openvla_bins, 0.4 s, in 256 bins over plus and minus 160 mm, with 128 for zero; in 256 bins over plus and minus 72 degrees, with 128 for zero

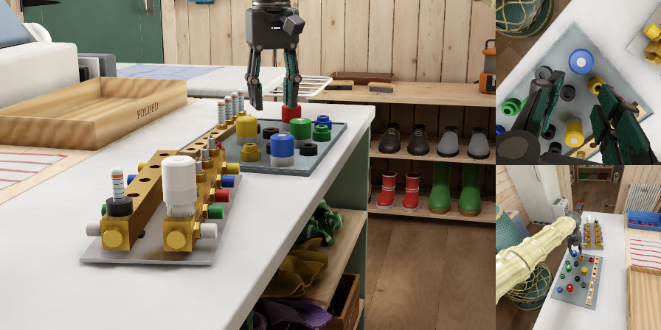R 43 -116 1208, 3 96 27, -98 8 -18, 46. Camera 350, -2 -96 -28

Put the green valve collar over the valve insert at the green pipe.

172 118 183 127 110 123 105
